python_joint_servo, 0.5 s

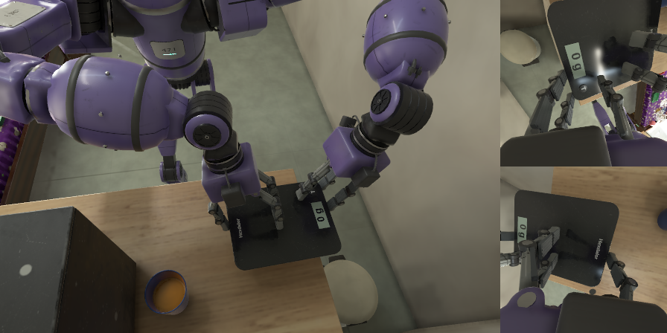R joints 131 42 -90 95 -87 63 -94, 607 144 107, 28 25 -93, -1 -97 -26, 97. L joints -23 132 39 91 140 -63 14, 573 296 111, 5 -33 -94, 1 -94 33, 57. Torso joints 430. Camera 830 75 664, -52 14 -84, 18 98 5
right.servo_j([2.284, 0.727, -1.573, 1.659, -1.521, 1.092, -1.642])
right.gripper.move(0.097)
left.servo_j([-0.400, 2.298, 0.678, 1.588, 2.439, -1.107, 0.241])
left.gripper.move(0.057)
torso.move(0.430)

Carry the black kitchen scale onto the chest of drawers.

right.servo_j([2.293, 0.729, -1.559, 1.658, -1.510, 1.093, -1.646])
right.gripper.move(0.095)
left.servo_j([-0.386, 2.293, 0.689, 1.586, 2.451, -1.124, 0.236])
left.gripper.move(0.055)
